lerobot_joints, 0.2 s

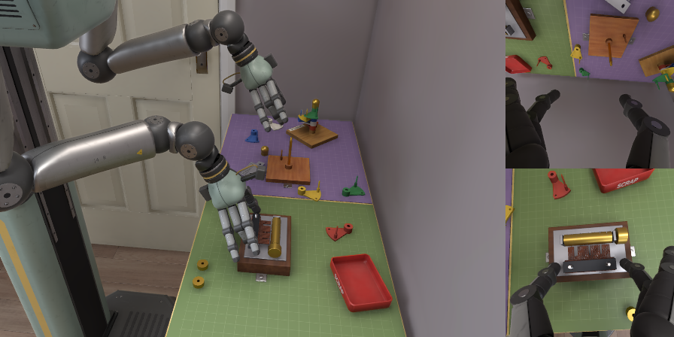R joints -10 5 -48 102 55 -57 82, 417 -41 68, 51 0 -86, 1 -100 1, 92, tips 0 -56 145, 23 103 129, 0 54 147, -23 102 129. L joints -20 3 2 133 -17 -78 -72, 456 225 224, 57 -1 -82, 0 100 -1, 92, tips 0 56 145, 23 -102 129, 0 -54 147, -23 -102 129. Torso joints 924. Base. Camera 465 -706 666, -7 83 -56, 99 10 3
{"right_j1.pos": -9.6, "right_j2.pos": 5.0, "right_j3.pos": -48.1, "right_j4.pos": 102.2, "right_j5.pos": 54.8, "right_j6.pos": -57.3, "right_j7.pos": 81.7, "right_grip.pos": 73, "right_thumb_x.pos": 0.0, "right_thumb_y.pos": -55.7, "right_thumb_z.pos": 145.3, "right_index_x.pos": 23.0, "right_index_y.pos": 102.5, "right_index_z.pos": 129.2, "right_middle_x.pos": 0.0, "right_middle_y.pos": 54.3, "right_middle_z.pos": 146.7, "right_ring_x.pos": -23.0, "right_ring_y.pos": 102.5, "right_ring_z.pos": 129.2, "left_j1.pos": -19.6, "left_j2.pos": 2.6, "left_j3.pos": 1.6, "left_j4.pos": 133.3, "left_j5.pos": -16.9, "left_j6.pos": -78.4, "left_j7.pos": -71.9, "left_grip.pos": 73, "left_thumb_x.pos": 0.0, "left_thumb_y.pos": 56.1, "left_thumb_z.pos": 144.9, "left_index_x.pos": 23.0, "left_index_y.pos": -102.3, "left_index_z.pos": 129.2, "left_middle_x.pos": 0.0, "left_middle_y.pos": -54.0, "left_middle_z.pos": 147.0, "left_ring_x.pos": -23.0, "left_ring_y.pos": -102.3, "left_ring_z.pos": 129.2, "t1.pos": 923.7, "forward.pos": 0.0, "left.pos": 0.0, "turn_left.pos": 0.0}

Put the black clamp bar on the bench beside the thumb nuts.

{"right_j1.pos": -9.7, "right_j2.pos": 5.0, "right_j3.pos": -48.1, "right_j4.pos": 102.3, "right_j5.pos": 54.7, "right_j6.pos": -57.3, "right_j7.pos": 81.8, "right_grip.pos": 66, "right_thumb_x.pos": 0.0, "right_thumb_y.pos": -49.7, "right_thumb_z.pos": 145.3, "right_index_x.pos": 23.0, "right_index_y.pos": 102.4, "right_index_z.pos": 129.3, "right_middle_x.pos": 0.0, "right_middle_y.pos": 49.3, "right_middle_z.pos": 146.8, "right_ring_x.pos": -23.0, "right_ring_y.pos": 102.3, "right_ring_z.pos": 129.4, "left_j1.pos": -19.5, "left_j2.pos": 2.6, "left_j3.pos": 1.6, "left_j4.pos": 133.3, "left_j5.pos": -16.9, "left_j6.pos": -78.4, "left_j7.pos": -71.9, "left_grip.pos": 74, "left_thumb_x.pos": 0.0, "left_thumb_y.pos": 56.2, "left_thumb_z.pos": 145.2, "left_index_x.pos": 23.0, "left_index_y.pos": -102.6, "left_index_z.pos": 128.9, "left_middle_x.pos": 0.0, "left_middle_y.pos": -54.9, "left_middle_z.pos": 146.7, "left_ring_x.pos": -23.0, "left_ring_y.pos": -102.6, "left_ring_z.pos": 128.9, "t1.pos": 923.7, "forward.pos": -0.1, "left.pos": -0.1, "turn_left.pos": 0.0}
